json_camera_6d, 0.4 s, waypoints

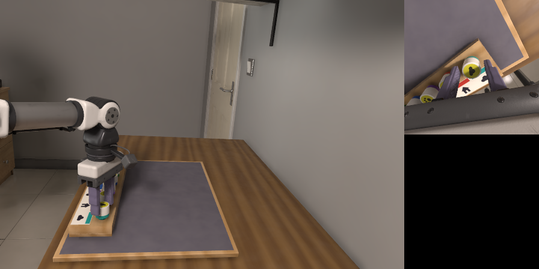R -237 167 727, -8 96 28, -28 25 -93, 45. Base. Camera 459, 9 -96 -28
{"arm": {"position": [-0.237, 0.167, 0.727], "rotation": [0.958, 0.149, -0.244, -0.275, 0.251, -0.928], "gripper": 0.045}, "base": [0.000, 0.000, 0.000]}

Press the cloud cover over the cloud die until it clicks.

{"arm": {"position": [-0.244, 0.096, 0.701], "rotation": [0.958, 0.149, -0.244, -0.276, 0.251, -0.928], "gripper": 0.045}, "base": [0.000, 0.000, 0.000]}
